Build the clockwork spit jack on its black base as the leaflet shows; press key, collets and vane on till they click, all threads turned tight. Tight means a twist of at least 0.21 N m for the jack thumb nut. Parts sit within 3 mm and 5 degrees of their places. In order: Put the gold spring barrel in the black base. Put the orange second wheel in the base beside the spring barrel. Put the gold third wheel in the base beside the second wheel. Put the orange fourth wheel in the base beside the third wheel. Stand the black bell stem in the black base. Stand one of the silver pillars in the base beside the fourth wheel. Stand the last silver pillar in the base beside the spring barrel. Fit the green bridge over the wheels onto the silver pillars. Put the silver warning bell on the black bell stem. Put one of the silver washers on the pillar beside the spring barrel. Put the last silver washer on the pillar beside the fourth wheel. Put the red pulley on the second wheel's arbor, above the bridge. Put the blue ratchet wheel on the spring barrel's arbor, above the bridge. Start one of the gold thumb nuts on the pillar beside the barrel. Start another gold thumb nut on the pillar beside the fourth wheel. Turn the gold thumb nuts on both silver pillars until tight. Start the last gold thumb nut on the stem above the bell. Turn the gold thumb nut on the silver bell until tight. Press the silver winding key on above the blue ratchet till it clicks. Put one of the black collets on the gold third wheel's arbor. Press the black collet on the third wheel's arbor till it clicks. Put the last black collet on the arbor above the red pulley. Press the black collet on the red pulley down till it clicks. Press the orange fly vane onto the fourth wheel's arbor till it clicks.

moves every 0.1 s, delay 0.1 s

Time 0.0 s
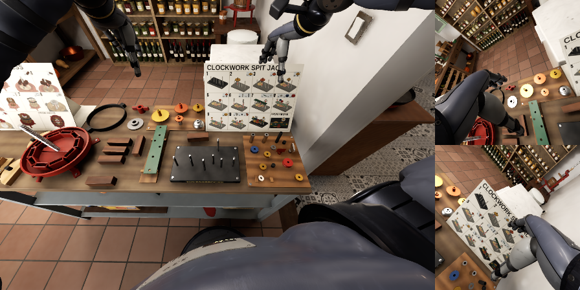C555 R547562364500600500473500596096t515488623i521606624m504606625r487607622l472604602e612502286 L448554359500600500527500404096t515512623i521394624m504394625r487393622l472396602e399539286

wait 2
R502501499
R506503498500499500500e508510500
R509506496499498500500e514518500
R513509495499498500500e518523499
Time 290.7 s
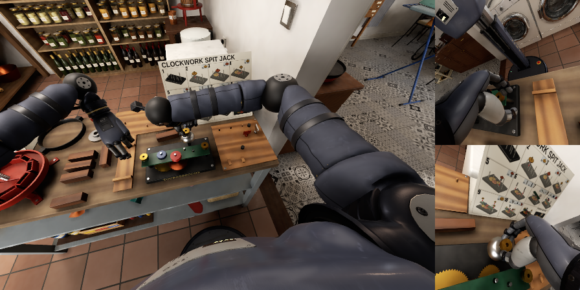C555 R472617348500600500541500591020t511529624i524563625m506566625r490543556l478542551e544562331 L420613323501600500440501580034t515478624i523429626m506429625r490460566l478460559e384563272

R503500499500497500500t503499500i500502500m500500499e501481502
R504500499500470500500t501497500i500504500m500501499e522481505
R504500499500452500500t502509499i499496499m500496499r500497510l501497508e540484506 Le500499500
R503500499500445500500t502520495i498490498m500492498r500497507l501497506e548488505
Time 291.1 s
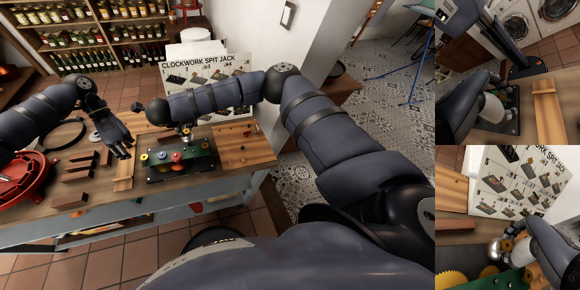C555 R472618349500600500525500597025t514526624i524566625m506567624r490543556l478542551e543556332 L420614323501600500440501580034t515478624i523429626m506429625r490460566l478460559e384564272

R501500499500454500500t503529490i498485496m499487496r500499503l501499503
R500499500500475500500t501527490m499489496r500500497l501501498
R500500500500491500500t498527490i498484494
Rt496526490m500492497r500501497l500501498
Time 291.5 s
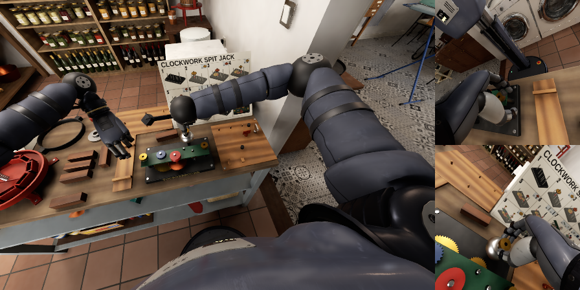C555 R473616348500600501475500597020t520529624i525565626m505563624r490541560l479540555e557551333 L420613323500600500440501580034t515478624i523429626m506429625r490460566l478460559e383563272

Rt495526491i497485495m501493497r500501497l500500498
Rt496534485i496481493m501489495
Rt497536484i496480493m501487494r500501498l500501498
R500500500500505500500m500486494
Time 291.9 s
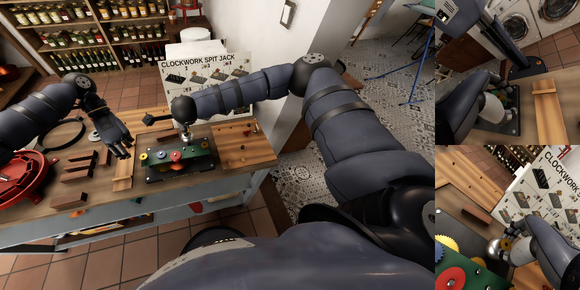C555 R473616349500600501474500597020t519530624i524565625m506564624r490542557l478540552e558551333 L420613323501600500440501580034t515478624i523429626m506429625r490460566l478460559e384563272

R500500500500518500500t497536484
R500500500500529500500e475502500
R500500500500532500500
R501500500500532499500t500534485i497482493r500501499
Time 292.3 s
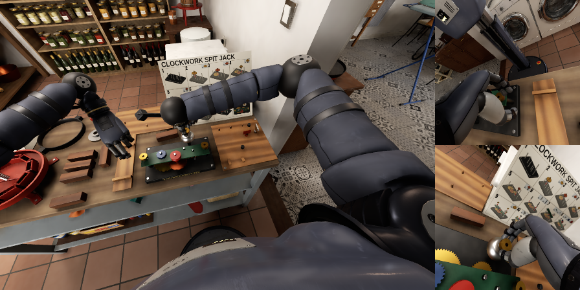C555 R472616349500600500504500600019t513530624i524563625m506565625r490542556l478542551e552551333 L420613323501600500440501580034t515478624i523429626m506429625r490460566l478460559e384562272

R502500500499533500500t503533486i498484494m500486494
R504500500500533500500t507531488i498485495m499485494
R504500499500533499500e473501494 L502499500
R504499499499527499500t512528490i496489496e477492495
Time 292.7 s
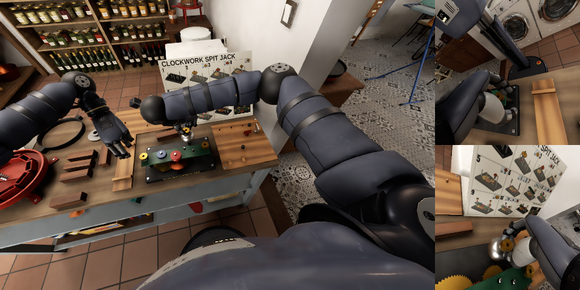C555 R472616348500600501550500587017t505531623i526560625m507567625r490543556l478542551e541555331 L420613322501600500440501580034t515478624i523429626m506429625r490460566l478460559e384562271

R504499499499514499500t514526491i496490496m499485494e488493497
Rt517524492i496491496m499486494 Le500502500
R504499498500501500500t518522492
Rt516523493i497488496m500490496 L501500499
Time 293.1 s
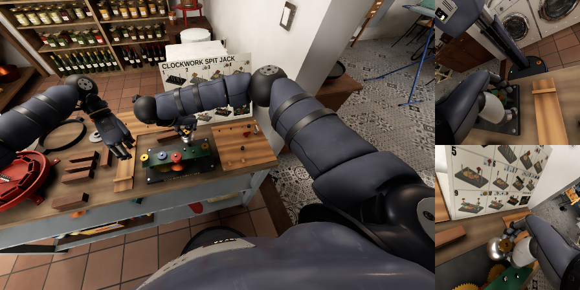C555 R473617349501600500565500576017t506531623i525563625m506564624r490543556l478542551e535555330 L420614323501600500440501580034t515478624i523429626m506429625r490460566l478460559e384562272

Rt514525491i497485495
Rt508514496i498491497m500496498
Rt501501500i500499500m499499500
Rt500499500i500501500m499501500
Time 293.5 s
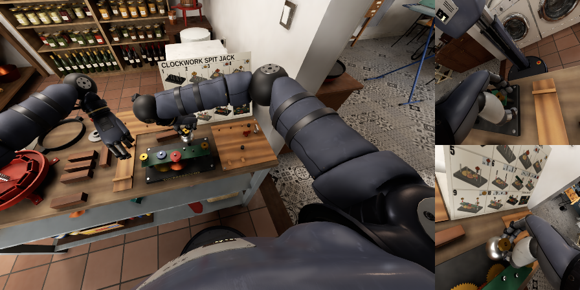C555 R473617348501600500565499576018t508531623i525564625m506564624r490543556l478542551e535555330 L420613323501600500440501580034t515478624i523429626m506429625r490460566l478460559e384563272

Rt500498500i500503500m500502500
Rt501497500i500504500m500504500
Rt503493500i499507500m500507500r500499502l500499501
Rt506493501i499505500r500498504l501498503
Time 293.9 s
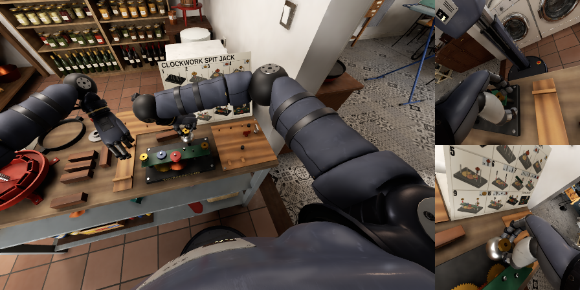C555 R473617348500600500565500576027t508526624i525569626m506568624r490543556l478542551e535555330 L420614323501600500440501580034t515478624i523429626m506429625r490460566l478460559e384563272

Rt506496501m500503501r500497505l501497504
Ri499500500r500499506l501499505
Rt503500500l500499504
Rr500500504
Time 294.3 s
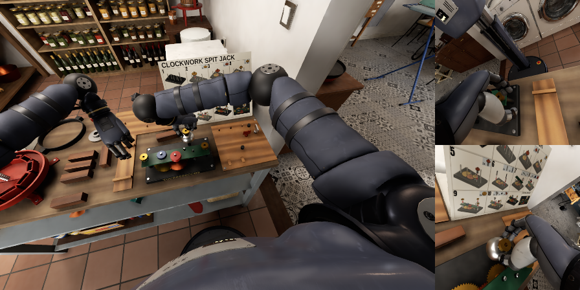C555 R473617348500600500565500576034t513522624i524572625m506571625r490541562l479539556e535555330 L420614323501600500440501580034t515478624i523429626m506429625r490460566l478460559e384563272

Rt501500500l500500502
Rr500500502
Rl501500502
R500500500r500500501
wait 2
R501486500e500479500 Le500501500
